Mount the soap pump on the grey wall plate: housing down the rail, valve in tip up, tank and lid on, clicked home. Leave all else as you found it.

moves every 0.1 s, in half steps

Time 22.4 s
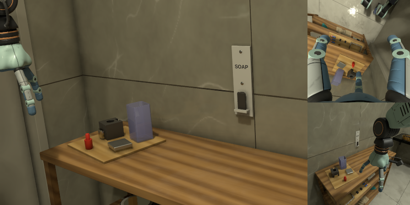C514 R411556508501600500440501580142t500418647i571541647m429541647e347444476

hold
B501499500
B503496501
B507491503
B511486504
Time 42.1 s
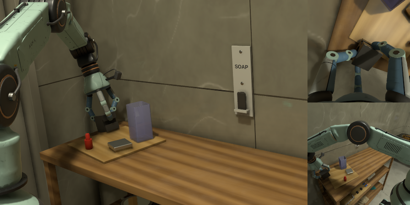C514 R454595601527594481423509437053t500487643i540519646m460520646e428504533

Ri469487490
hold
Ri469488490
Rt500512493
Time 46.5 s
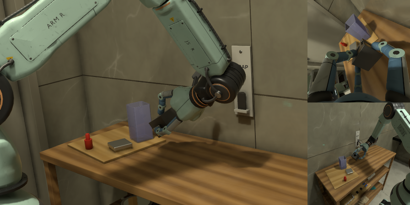C514 R500582533442544568541588478052t500487643i540520646m460520646e486484477

R516558481493514531500
R508544491495508520500
R503528495497504510500
R501514498498502503500
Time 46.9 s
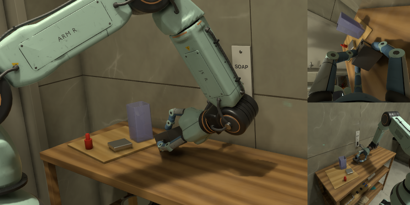C514 R502592530440536571523593472052t500487643i540520646m460520646e494496476

R500504500
hold
hold
R500506500
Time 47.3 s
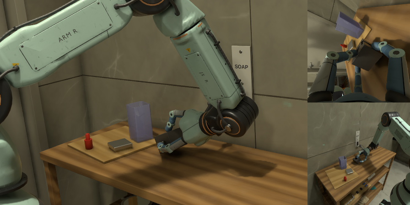C514 R502592530440536571523593472052t500487643i540520646m460520646e494496476

R500510500t500508496
Ri466489489
R500502500
hold
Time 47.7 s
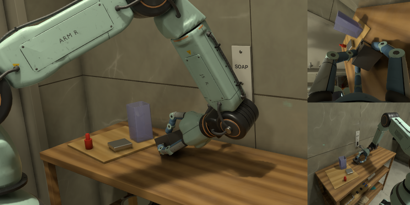C514 R502594530440536571523593472052t500487643i540520646m460520646e494497476

Rm535490488
Rt500506497i474492493m527492493
R501502498t500502499i491497499m509497499
R503504495t500499500i501500500m499500500
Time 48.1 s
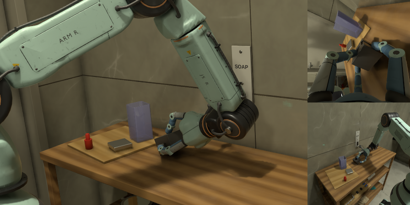C514 R502594530440536571523593472053t500486643i541519646m459520646e494497476

R506508494t500497500i502502500m497501500
R507512492t500495500i503503500m496502500
R507512492t500476502i506506500m494506500
R506512494t500476503i505506500m496506500
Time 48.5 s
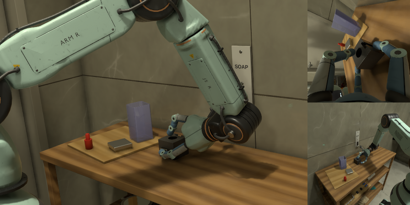C514 R503596528440536571523593472066t500478644i544522646m455523646e496500475

R505508496i500503500m501503500
R502504497t500492501i495499500m505499500
Ri493497500m508496500
R500502500i492496500m508495500
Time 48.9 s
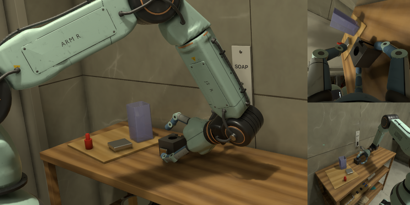C514 R504597528440536571523593472077t500459646i543524646m457524646e496501475

Ri493497500m506496500
Ri493497500m507497500
Ri492497500m508497500
Rt500496500i495499500m505499500
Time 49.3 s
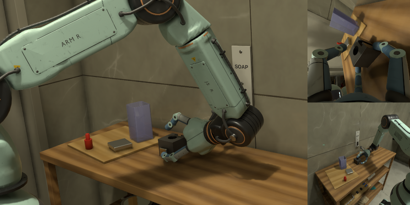C514 R504597528440536571523593472074t500459646i541522647m459522647e496501475

Rt500484500i506506500m494506500
R500498500t500479500i513510500m487511500
Ri515511499m485512499
Ri509506499m491506499
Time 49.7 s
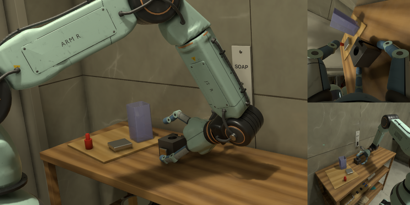C514 R504597528440536571523593472105t500439647i552531647m448531647e496501475

Ri503501499m497501499
Ri500499500
hold
Rm500499500
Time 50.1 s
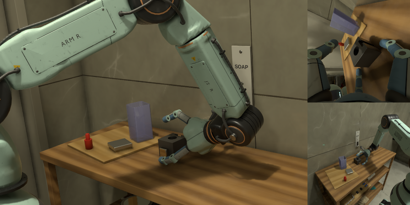C514 R504597528440536571523593472111t500437646i555532646m445532646e496501475

R500496500
R500492500
R501482498
R503470495
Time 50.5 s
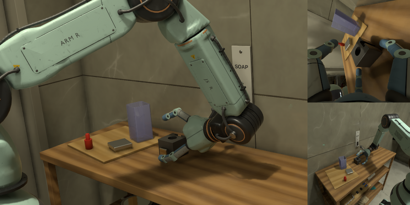C514 R504595527440536571523593472111t500437646i555532647m445532646e496499475

R505464496501496494500
R504464498499488486500
R500472500499476474500
R496480502498468464500
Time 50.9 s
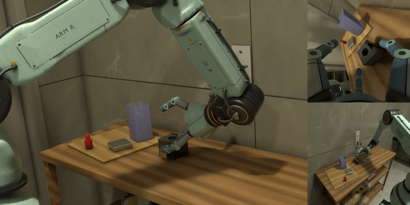C514 R504588527438544565536590474111t500437646i555532647m445532646e492492475

R495486504498464460500
R495486504498462457500
R494486506499462455500
R494486506499464455500
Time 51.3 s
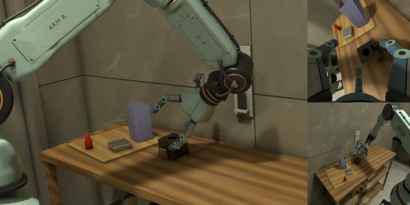C514 R504585527440564547568572488111t500437646i555532647m445532646e484482479

R494488503498464457500
R494488503498462457500
R493492505498464457500
R493496505498464457500
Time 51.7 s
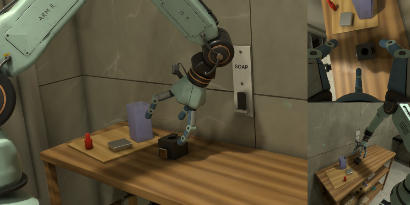C514 R503584527454583531588546509111t500437646i555532647m445532646e474472481

R492500502498464457500
R492502502498464457500
R491504504496464456500
R491506504496464456500
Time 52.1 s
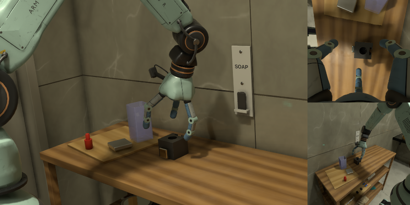C514 R502585528476595519593516534111t500437646i555532647m445532646e464465482

R492506502498462457500
R492506502498464457500
R493510500498468460500
R494514499498474468500
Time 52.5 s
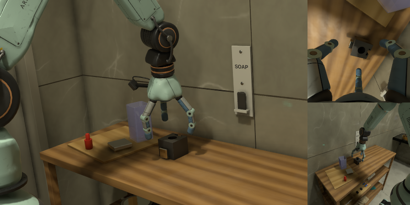C514 R501586528504599514581489558111t500437646i555532647m445532646e455459482

R497514501498480476500
R499510502500486484500
R500506500501492491500
hold
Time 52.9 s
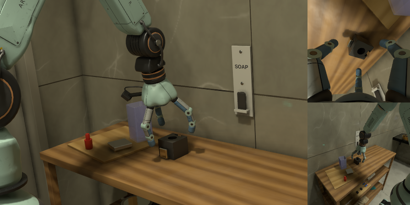C514 R501589528515598515571479567111t500437646i555532647m445532646e453458483

hold
R500502500t500501500i499499500m502499500
R501518503t500512500i490494500m511494500
R502534504498502499500
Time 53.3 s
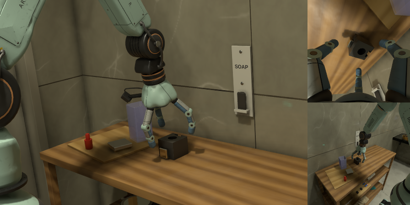C514 R501590529515598515571479567104t500440647i552530647m448530646e453459484

R503540502i490494500m511494500
R502536501500502500500t500504500i490494500m511494500
R500528500t500503500i490494500m511494500
R500522500t500505500i490494500m510494500
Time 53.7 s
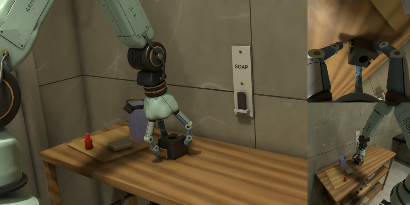C514 R501598529516598514572479566077t500450646i539523647m462522647e457463488

Rt500511500i496498500m504497500
Rt500512500i496498500m504498500
Rt500502500i495498499m504498499
Rt500508498i481490495m518490495
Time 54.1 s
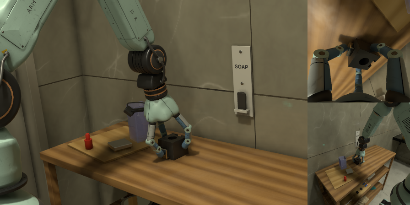C514 R501599529516598514572479566064t500460647i535520647m466519647e458464489

Rt500520493i467482485m532482485
Rt500530488i459478476m541478476
Rt500528490i461480479m540481478
R500500500t500525491i463482481m538483480
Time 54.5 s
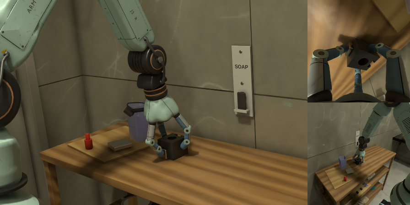C514 R501599529516598514572479566058t500462645i533517646m468515646e458464489

R500498500t500525491
R500484500t500527490i460480478m540481477
R500468500m541481477
R507452500
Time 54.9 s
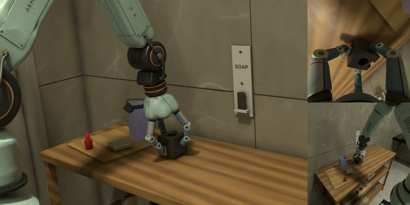C514 R501596529516598514572479566058t500462645i533517646m468516646e456462487

R518440497
R537430492
R553426489500498500500
R558424488
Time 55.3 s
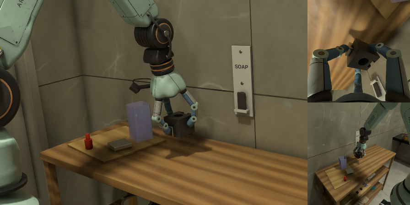C514 R509581527516598514572479566058t500462645i533516646m468516646e453457480

R559424486499498502500
R559426486500498500500
R561426487498498499500i459481477
R561428487498498499500
